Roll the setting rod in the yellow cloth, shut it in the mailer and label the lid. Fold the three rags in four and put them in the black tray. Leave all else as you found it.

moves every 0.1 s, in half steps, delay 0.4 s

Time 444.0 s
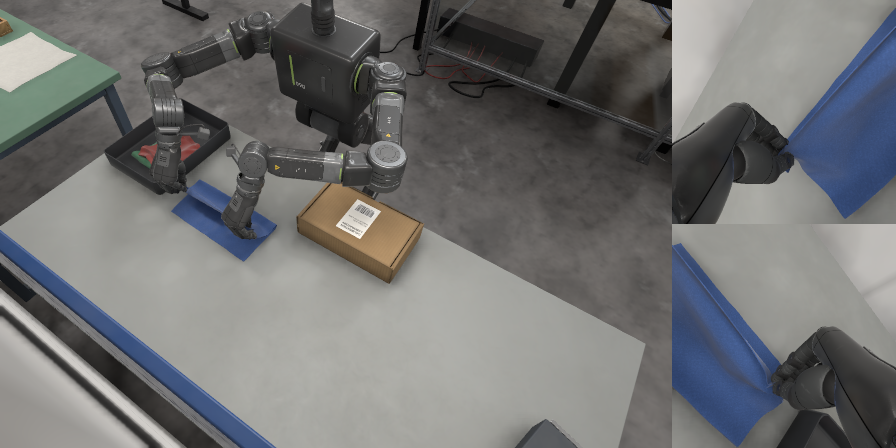C553 R398742457508597521469522408000t514542624i521551626m504550627r487547622l473549609e376708542 L448742422524597507573477564000t515454623i519446626m502453625r487453621l472451609e534692434

R491530492 L494530490503498497500
R493524495503500500500 L497522490502498499500
R497512500503500500500m501489494 L500510494502500499500
L502504499
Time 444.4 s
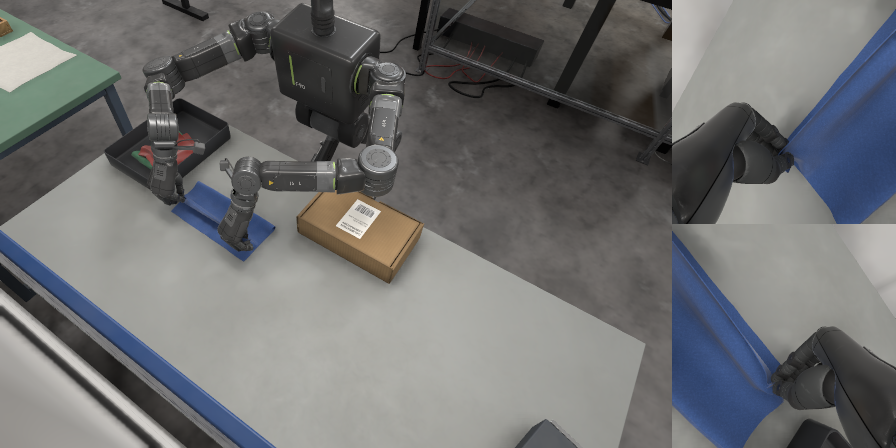C553 R396749454509596526470528409000t514542624i521551626m504550627r487547622l473549609e378709539 L445749419527596513573471563000t515454623i519446626m502453625r487453621l472451609e529696435

hold
hold
hold
Ri497479490
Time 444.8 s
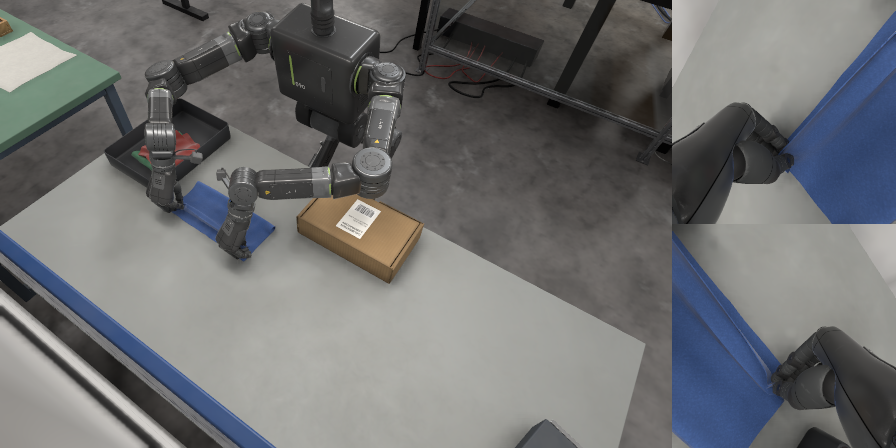C553 R395754452510595529470531410000t514542624i521551626m505551627r487547622l473549609e379711537 L444754417528595515572469562000t515454623i519446626m502453625r487453621l472451609e527698435

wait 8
Rt503526487i497485493m497491494r500503500l499503501 Lt504478488i500516493m502505496r500496501l500497500
Rt501507495i498500498m497504497r500511501l498510501 Lt502498497i501502497m501493499r500489501l499491501
Rt500487500i499513501m498514499r499522502l499517501 Lt501517501i501490500m501480501r499480501l499480501
Rt501482500i499516500m500520501r500516500l500516500 Lt500520502i501486500m500483501r500484500l500483500
Rt501480501i499517499m500516500r501508498 Lt499525502i501486499m502485500r501491499l501490499
